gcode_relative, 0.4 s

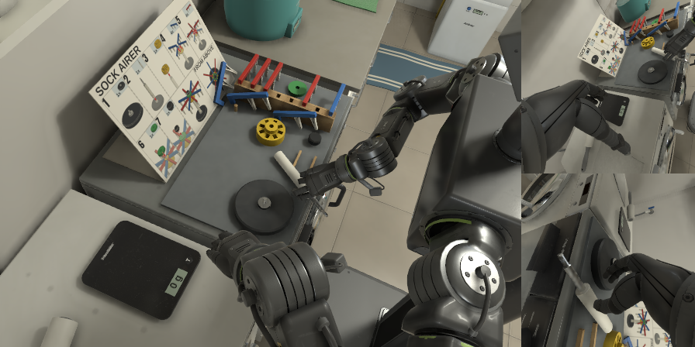R 335 -54 59, 46 -27 -85, 52 86 1, 39, tips 12 13 105, 20 65 105, 6 65 105, -8 33 55, -18 33 50. L 336 306 344, -6 5 -100, -82 57 8, 81, tips 13 10 103, 18 -89 104, 3 -90 105, -11 -90 102, -24 -88 86. Base. Camera 264 512 939, 18 -52 -83, -91 -42 7

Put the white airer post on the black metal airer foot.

T1 G91 G1 X-0.9 Y-1.6 Z-1.0 A0.1 B0.0 C-0.4 S39.9
T2 G91 G1 X0.5 Y-0.1 Z-0.1
